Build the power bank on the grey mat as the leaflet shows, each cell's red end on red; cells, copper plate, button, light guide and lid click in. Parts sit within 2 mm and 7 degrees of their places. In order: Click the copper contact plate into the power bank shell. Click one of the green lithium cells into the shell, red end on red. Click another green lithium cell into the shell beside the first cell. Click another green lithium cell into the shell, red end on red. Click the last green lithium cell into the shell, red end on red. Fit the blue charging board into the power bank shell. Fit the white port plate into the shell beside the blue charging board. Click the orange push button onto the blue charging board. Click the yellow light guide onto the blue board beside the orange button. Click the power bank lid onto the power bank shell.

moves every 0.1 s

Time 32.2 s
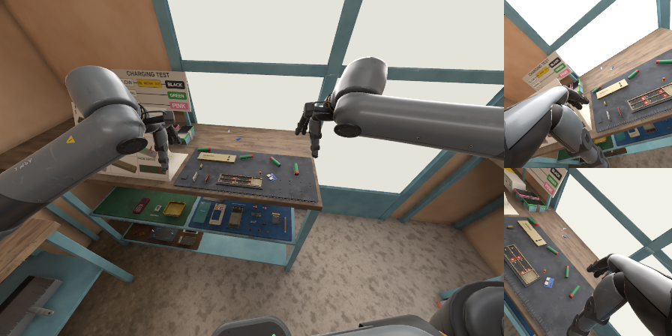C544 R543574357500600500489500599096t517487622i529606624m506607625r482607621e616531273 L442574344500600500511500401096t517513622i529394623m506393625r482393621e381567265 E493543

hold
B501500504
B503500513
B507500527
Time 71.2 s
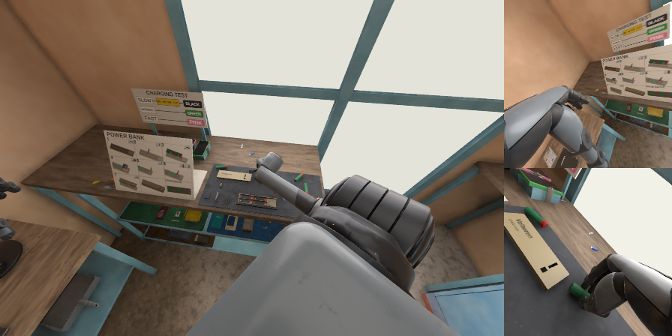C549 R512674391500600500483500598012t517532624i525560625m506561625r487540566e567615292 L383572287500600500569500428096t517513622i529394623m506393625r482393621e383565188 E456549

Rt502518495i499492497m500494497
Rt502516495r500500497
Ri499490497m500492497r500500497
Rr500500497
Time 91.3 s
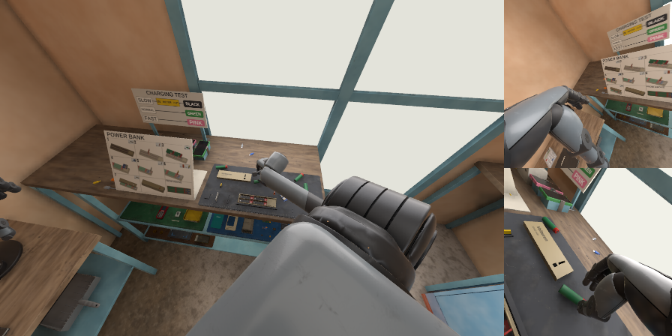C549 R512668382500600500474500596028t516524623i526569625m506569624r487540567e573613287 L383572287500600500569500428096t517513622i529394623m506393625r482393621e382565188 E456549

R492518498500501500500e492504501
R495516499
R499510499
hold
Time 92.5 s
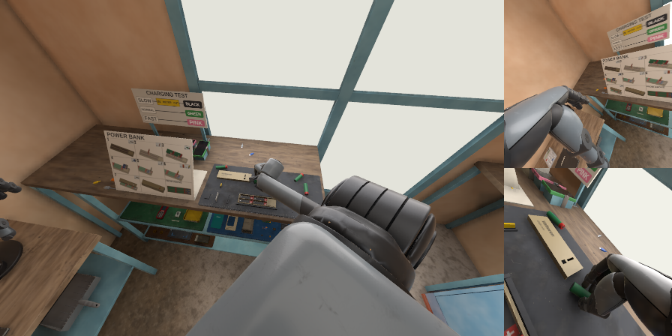C549 R509675382500600500474500597015t517531624i525562625m506563625r487540567e570614287 L383573287500600500569500428096t517513622i529394623m506393625r482393621e382565188 E456549

Ri499495500m500495500
Rt501504499i500498499m500499499
Rt501512497i500497499m500498499r500500498
Rt502518495i500496498m500496498r500500497
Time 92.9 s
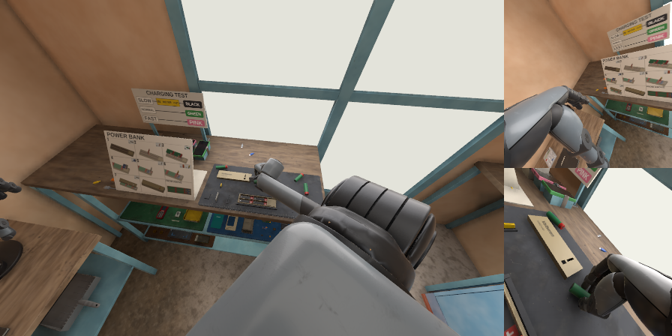C549 R509675382500600500474500597013t517531623i525560625m506560624r487540566e570614287 L383573287500600500569500428096t517513622i529394623m506393625r482393621e383565188 E456549

Ri500494498m500495498r500500497
Ri499492497m500493497r500500497
Rr500500497
Rr500500497
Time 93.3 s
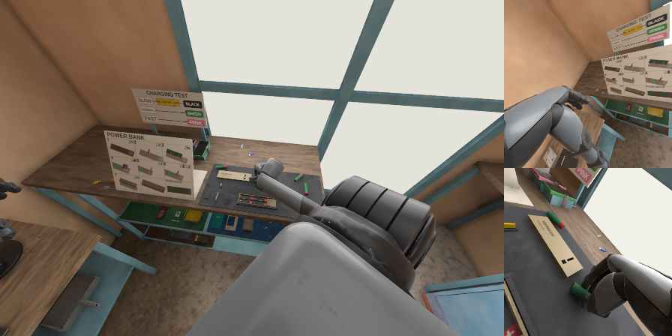C549 R509675382500600500474500597011t517533623i525560624m506560624r487540562e570614287 L383573287500600500569500428096t517513622i529394623m506393625r482393621e383565188 E456549

R500499500r500500497
R500490500
R499480498500501500500r500501497
R494470490500505500500
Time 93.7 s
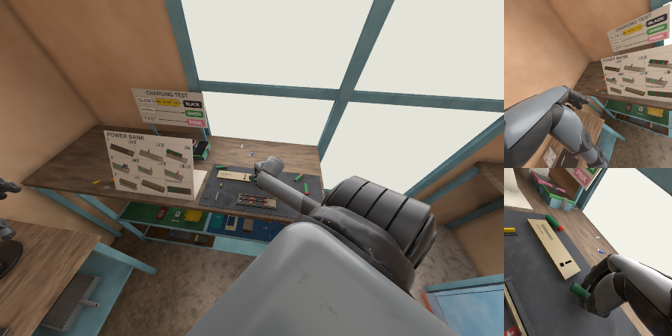C549 R509671381500600500475500597011t517533623i525560624m506560624r487541559e571614287 L383573286500600500569500428096t517513622i529394623m506393625r482393621e382565187 E456549

R487466479500510500500
R476478465499517499500r500501499
R468493456499522499500e471518476
R468504457500522499500e469516476
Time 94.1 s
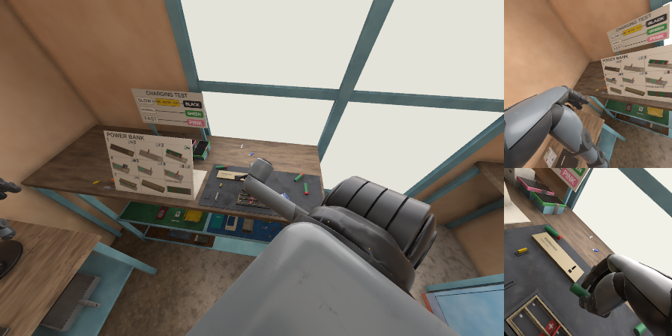C549 R500662368500600499498501600011t517533623i525560624m506560624r487542557e564619279 L383573287500600500569500428096t517513622i529394623m506393625r482393621e382565188 E456549

R474511464500518499500e473512480
R484516478500511500500
R493517491500504500500
R499511498
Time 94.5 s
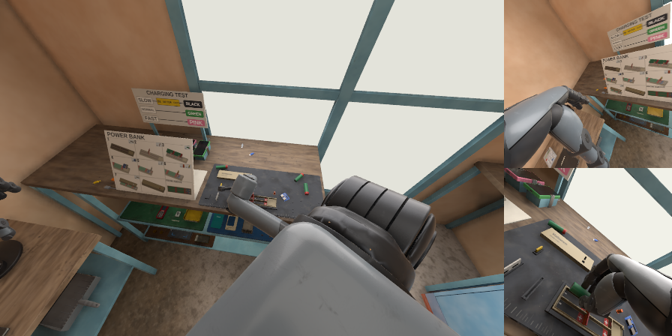C549 R493667358500600500516500599011t517533623i525560624m506560624r487542557e557622273 L383573287500600500569500428096t517513622i529394623m506393625r482393621e383565188 E456549

R500504500
hold
hold
hold
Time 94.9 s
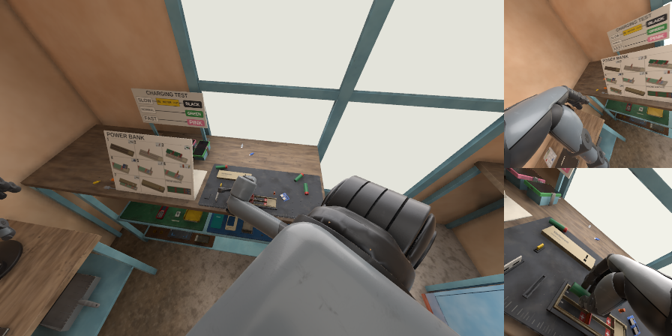C549 R493669357500600500516500599011t517533623i525560624m506560624r487542557e556622273 L383573287500600500569500428096t517513622i529394623m506393625r482393621e383565188 E456549

hold
hold
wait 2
R499502500500500499500
R498504500500500498500
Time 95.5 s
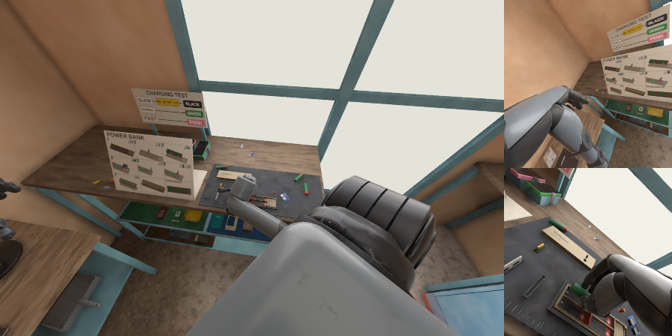C549 R492669358501600500516500599011t517533623i525560624m506560624r487542557e556622273 L383573287500600500569500428096t517513622i529394623m506393625r482393621e382565188 E456549

R498504500
R499504500
R500504500
R500504500
